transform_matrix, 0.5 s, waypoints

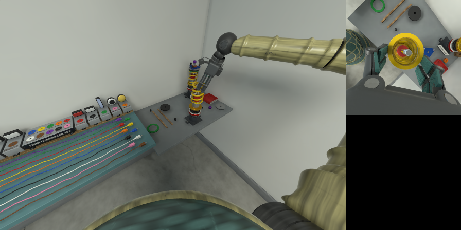R 717 -310 1012, 19 24 -95, 81 -58 1, 78. Base. Camera 133 -17 1342, 73 -14 -67, -19 -98 0
matrix: 0.551 0.813 0.186 0.717 0.776 -0.582 0.242 -0.310 0.305 0.011 -0.952 1.012; gripper: 0.078
base: 0.000 0.000 0.000

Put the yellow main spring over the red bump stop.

matrix: 0.550 0.814 0.187 0.716 0.776 -0.581 0.246 -0.311 0.309 0.010 -0.951 0.964; gripper: 0.065
